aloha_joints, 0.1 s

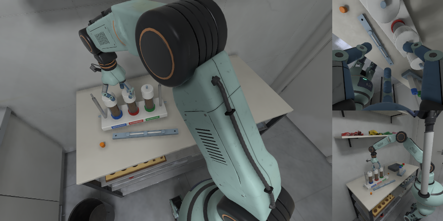R joints -25 33 79 -5 65 98, 516 230 253, -1 -5 -100, 33 -94 4, 69, tips 0 -43 146, 37 21 147, -37 21 147. Torso joints 305. Base. Head -19 55. Camera 38 187 747, 54 -19 -82, -33 -95 0
[-0.438, 0.573, 1.373, -0.089, 1.140, 1.707, 0.49, 0.000, -0.043, 0.146, 0.037, 0.021, 0.147, -0.037, 0.021, 0.147, 0.305, 0.000, 0.000, 0.000, -0.333, 0.961]

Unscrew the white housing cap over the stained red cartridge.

[-0.395, 0.602, 1.309, -0.063, 1.155, 2.032, 0.49, 0.000, -0.043, 0.147, 0.037, 0.021, 0.147, -0.037, 0.021, 0.147, 0.305, 0.000, 0.000, 0.000, -0.333, 0.960]
